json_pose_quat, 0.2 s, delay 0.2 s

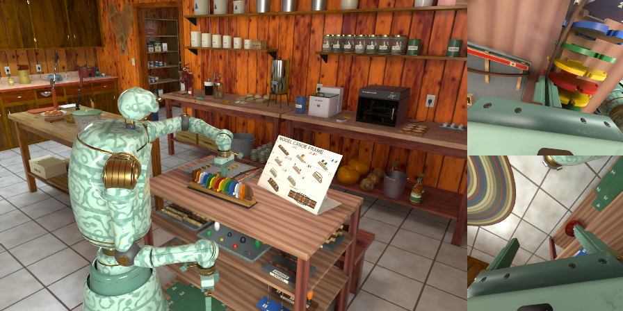R 372 -295 617, 0 0 -100, 0 100 0, 110. L 508 235 876, 0 -1 -100, -68 -73 1, 4. Base. Camera 307 -1350 1569, 15 93 -34, 99 -15 0
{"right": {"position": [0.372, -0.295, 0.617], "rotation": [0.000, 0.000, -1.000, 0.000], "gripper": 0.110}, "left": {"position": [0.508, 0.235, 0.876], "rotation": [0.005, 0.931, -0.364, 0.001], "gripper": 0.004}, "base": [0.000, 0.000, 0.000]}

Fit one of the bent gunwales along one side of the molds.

{"left": {"position": [0.509, 0.236, 0.881], "gripper": 0.019}}
